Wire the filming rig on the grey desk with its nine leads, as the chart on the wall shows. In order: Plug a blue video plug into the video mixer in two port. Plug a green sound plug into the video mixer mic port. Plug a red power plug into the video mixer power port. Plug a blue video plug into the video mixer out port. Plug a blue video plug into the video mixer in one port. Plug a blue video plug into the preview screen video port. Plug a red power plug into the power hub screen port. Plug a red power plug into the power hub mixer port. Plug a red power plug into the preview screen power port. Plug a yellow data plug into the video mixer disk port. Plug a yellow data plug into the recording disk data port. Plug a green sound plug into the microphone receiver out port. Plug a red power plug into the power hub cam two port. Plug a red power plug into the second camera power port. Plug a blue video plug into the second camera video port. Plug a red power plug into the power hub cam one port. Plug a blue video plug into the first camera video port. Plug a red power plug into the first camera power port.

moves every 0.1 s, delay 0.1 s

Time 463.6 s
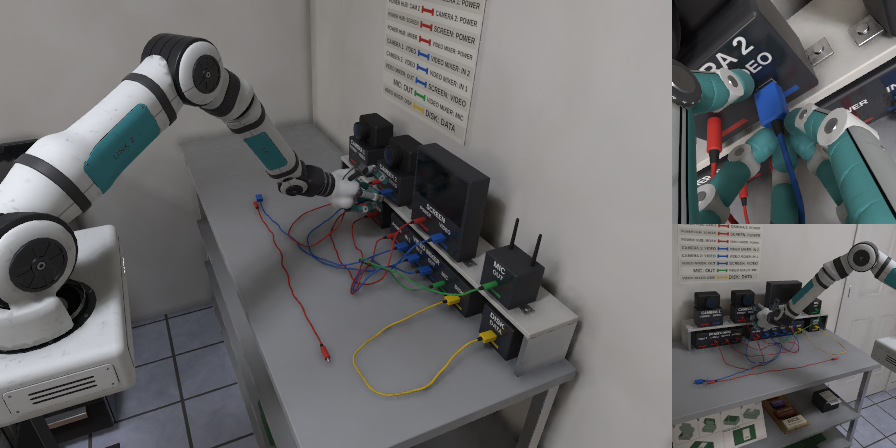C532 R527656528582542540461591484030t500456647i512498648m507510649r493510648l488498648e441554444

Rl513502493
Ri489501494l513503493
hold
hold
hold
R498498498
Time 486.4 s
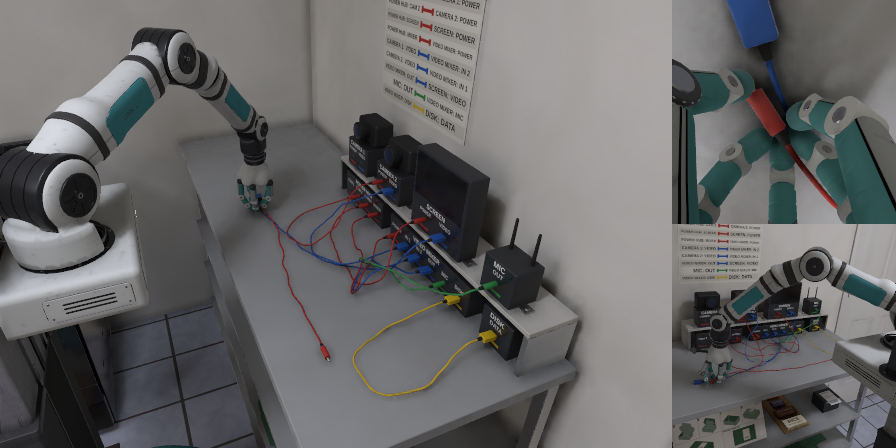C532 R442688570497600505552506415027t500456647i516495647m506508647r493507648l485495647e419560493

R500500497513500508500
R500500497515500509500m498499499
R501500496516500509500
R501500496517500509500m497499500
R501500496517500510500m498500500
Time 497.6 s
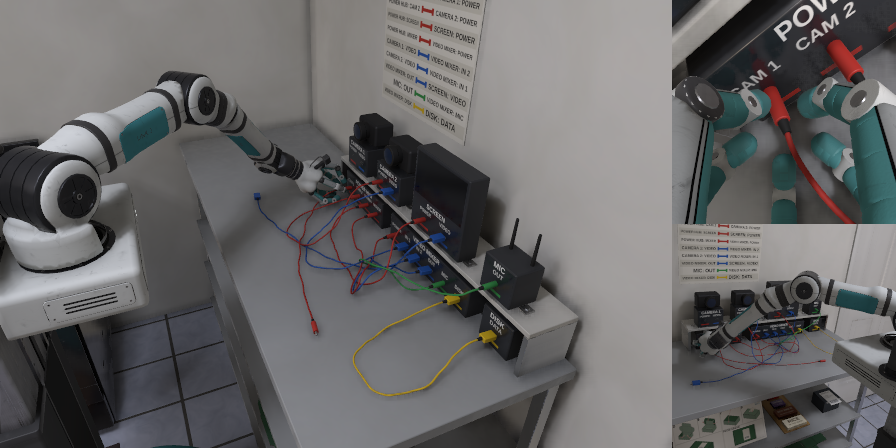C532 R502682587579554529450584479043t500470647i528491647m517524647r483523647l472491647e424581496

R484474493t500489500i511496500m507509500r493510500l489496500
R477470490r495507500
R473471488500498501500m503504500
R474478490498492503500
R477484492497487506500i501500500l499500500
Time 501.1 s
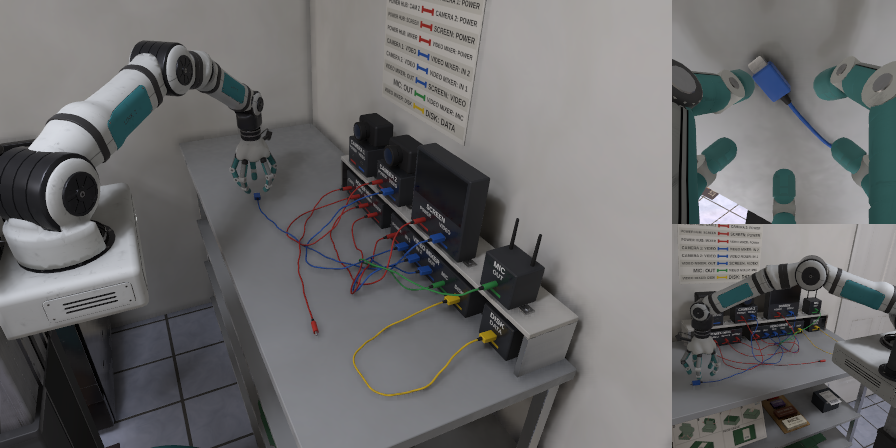C532 R439677585500600501523501403072t500456647i542486647m526536647r474536647l458486647e415567497

hold
Ri495502500m496495500r504495500l506502500
Ri492503503m493491501r506491501l508503503
Ri492503502m493491500r506491500l508503502
Ri491503501m494491499r506491499l509503501
Ri488504499l512504499
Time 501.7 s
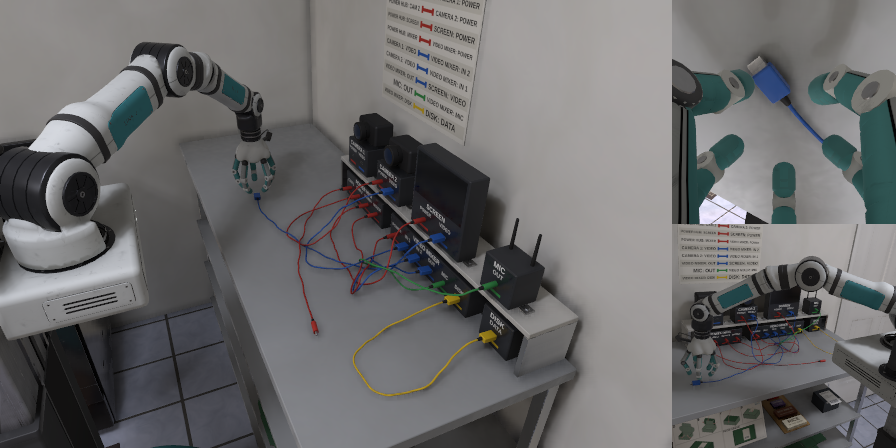C532 R439677586500600501523501403061t500456647i536489649m520529647r479529647l464489649e415568497

Ri488504499l512504499
Ri489503498m499499500r501499500l510503498
hold
hold
R499507498
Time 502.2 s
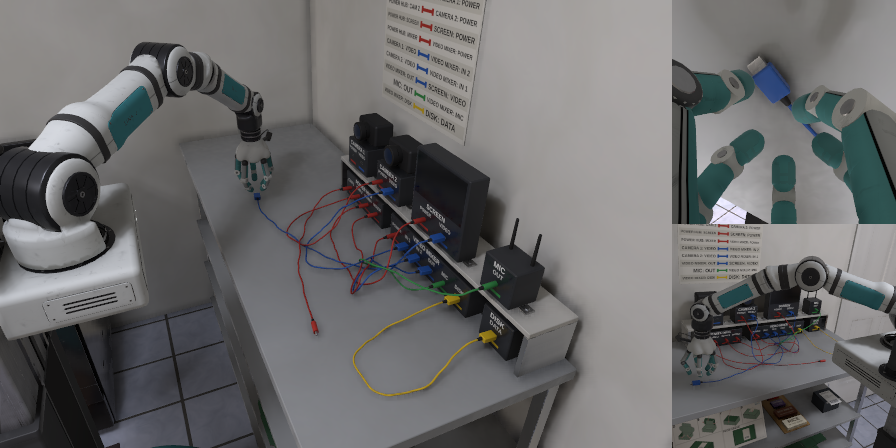C532 R439677586500600501523501403052t500456647i521493647m517523646r483523646l479493647e415568497

R500515498
R500519498
R500517498
R499513497
R499508498
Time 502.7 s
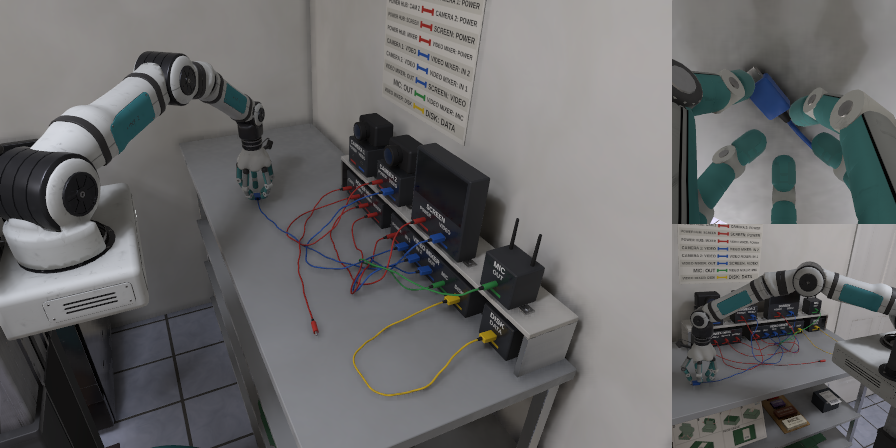C532 R440685585500600501523501403052t500456647i519493647m517523647r483523646l480493647e415573498

R499506500
R499505501
R499503501
hold
hold
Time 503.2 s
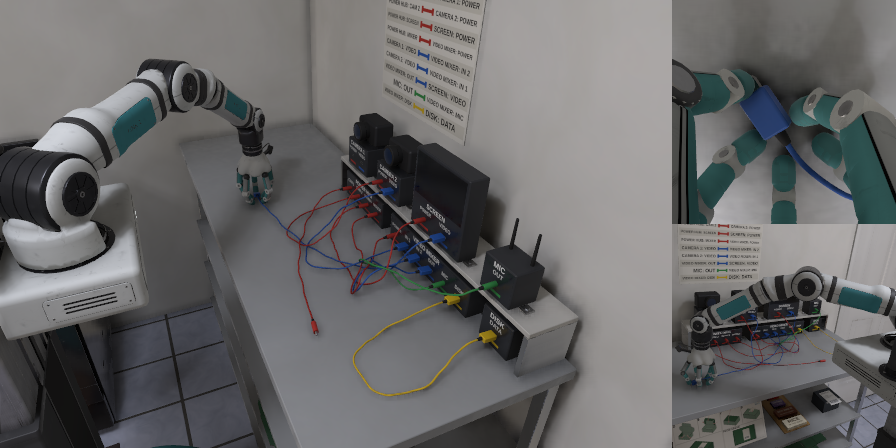C532 R439689586500600501523501403052t500456647i519493647m517523647r483523646l480493647e415576499

hold
hold
hold
hold
hold
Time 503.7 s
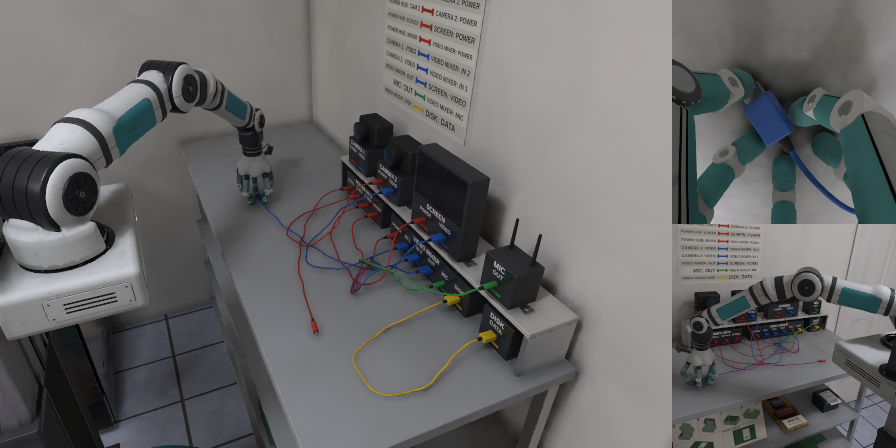C532 R439689586500600501523501403052t500456647i519493647m517523647r483523646l480493647e415577499

hold
hold
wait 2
Rm495493501r505493501
hold
Rm495493501r505493501
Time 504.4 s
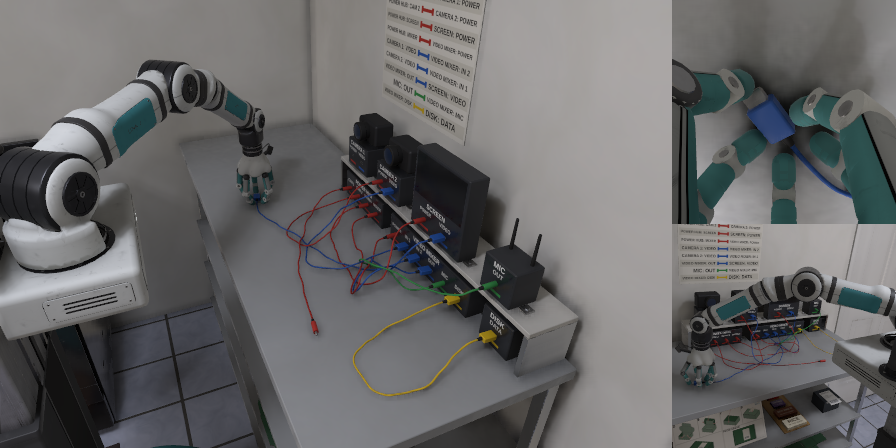C532 R439689586500600501523501403047t500456647i519493647m515521647r485521647l480493647e415577499

Rm495493500r505493500
Rm495493500r505493500
Rm495493500r505493500
Rm495493499r506493499
Rm495493499r506494499
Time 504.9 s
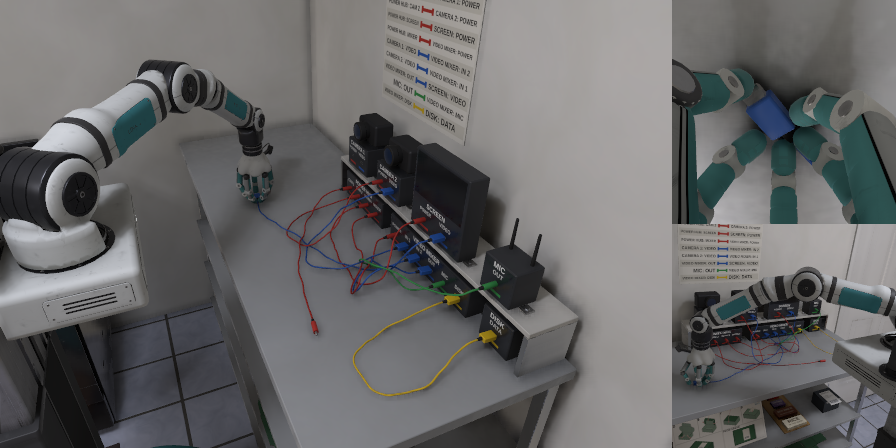C532 R439688586500600501523501403033t500455647i519493647m509511649r491512649l480493647e415577499

hold
hold
Rm495498497r505496496
Rm495500497r505497496
R499501498m495502498r507498496
R499499498499500500500m492501496r510496494
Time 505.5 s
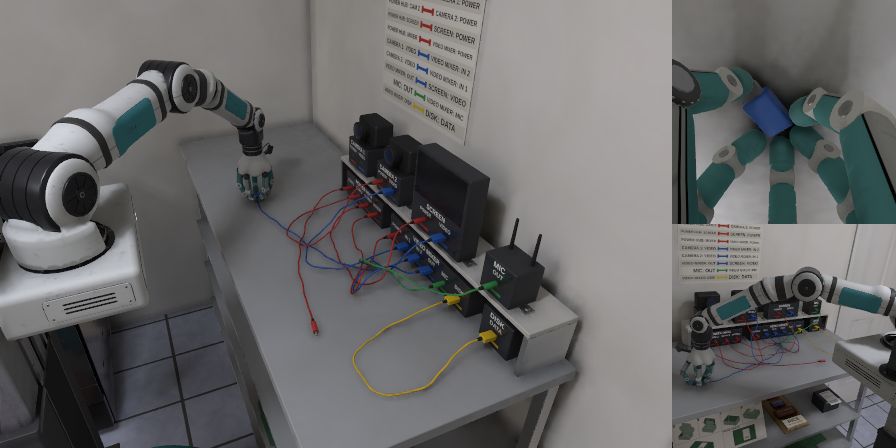C532 R439688586500600501523501403031t500455647i519493647m508509649r492509649l480493647e415577499

R499497498498500500500m489498495r512493492
R499498498498500500500m486496493r514491491
hold
hold
Rm496498499r503498499
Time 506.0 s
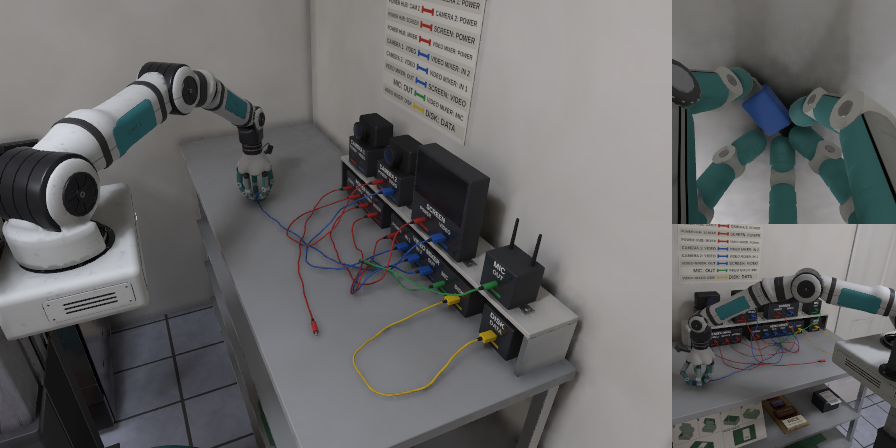C532 R439688586500600499523499403029t500454647i519493647m508508647r493508647l480493647e415578499

Rm493497499r505498499
Rm490496498r507496498
Rm488495496r511495496
Rm486493493r513494493
Rm486495492r515494492
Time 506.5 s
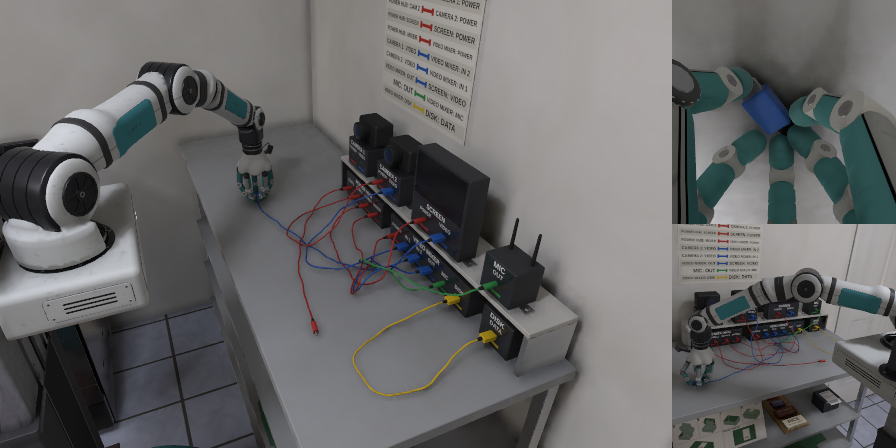C532 R439688586500600499523499403028t500454647i519493647m507507649r492507649l480493647e415578499

hold
R499499499
hold
hold
hold
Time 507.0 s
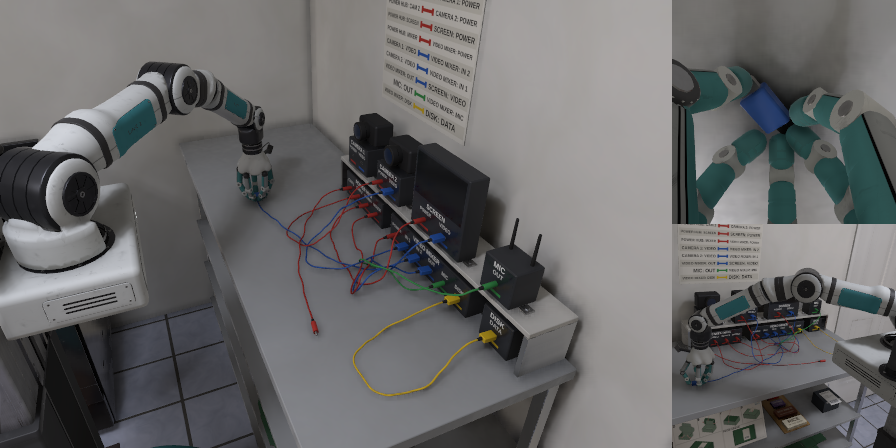C532 R439688586500600499523499403027t500454647i519493647m506507648r493507648l480493647e415578499

R500499498504500501500m497500498r504500497
R500499497509500501500r505502498
R500499496511500502500m495501497r506503497
R500498496512500502500m494500497r507501497
R500498496514500503500m493500497r505500498
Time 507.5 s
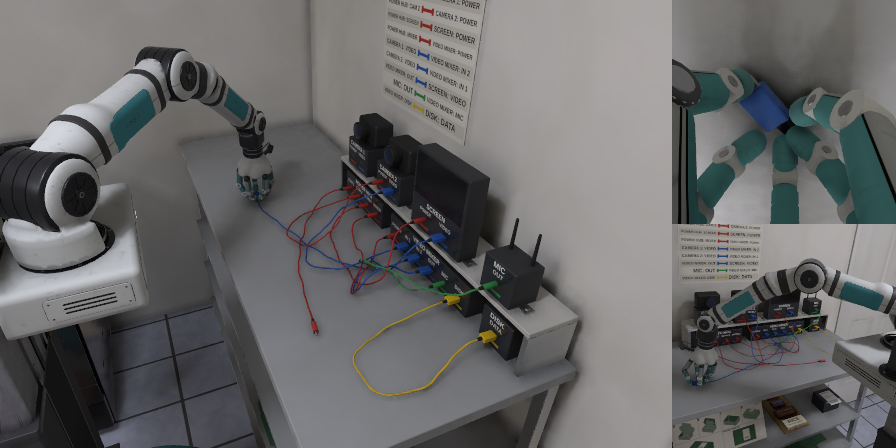C532 R439688586497599512523512403026t500456647i519493647m506507646r495508646l480493647e416570497

R499498496516500504500m497499499r501499500
R500498495517500504500m498499500
R500498495516500503500m499499500r501498500
R500499496514500502500
R500499497512500502500
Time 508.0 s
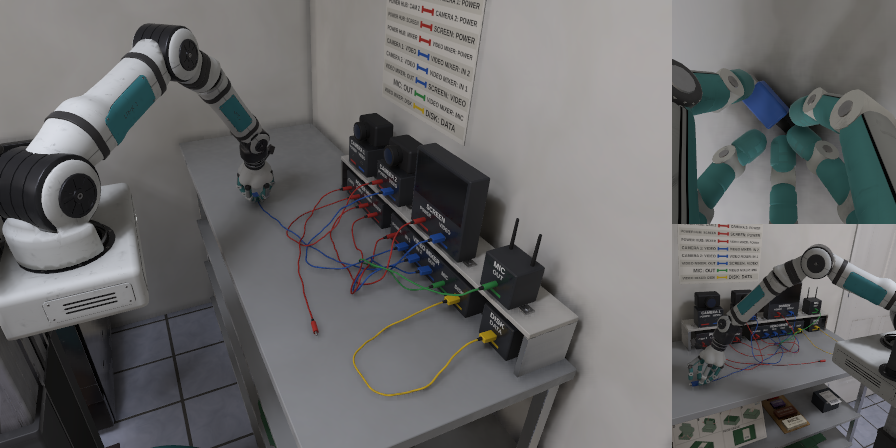C532 R439687585490591540521541411027t500456647i519493647m507507647r493508647l480493647e420558492

R500499497510500503500
R500499497510500502500
R500499497511500502500
R499499496511500502500
R500499497511500502500
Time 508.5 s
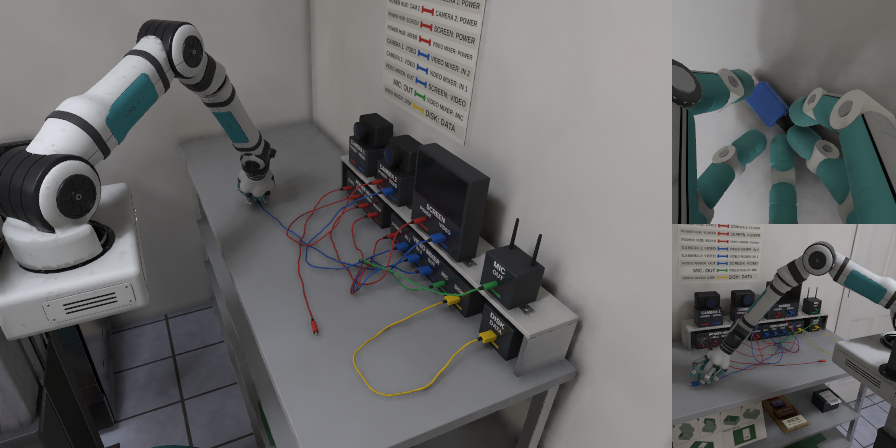C532 R439687584486581557518559421027t500456647i519493647m507507647r494507647l480493647e423556490

R501499498508500501500
hold
hold
hold
Ri494502500l505502500
Ri492503500l508503500
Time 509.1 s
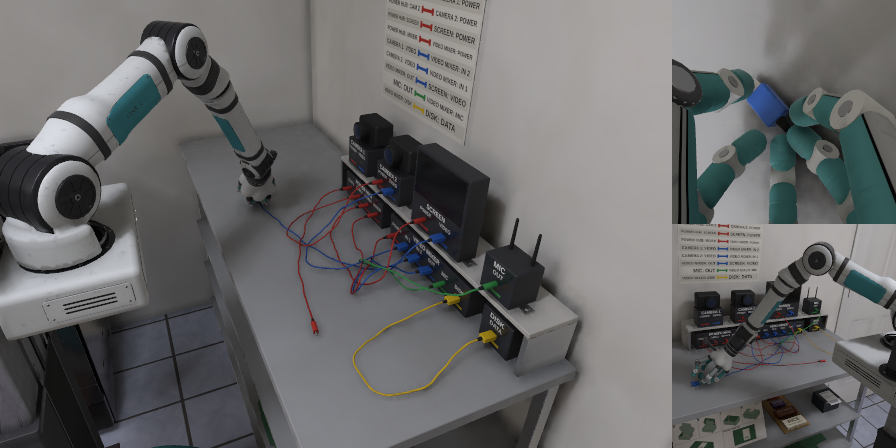C532 R440687584485576564517566426027t500456647i519494647m507507647r494507647l480494647e425557489

Ri492503500l508503500
Ri490504497l510503498
Ri490503496l510503496
hold
Rl506503497
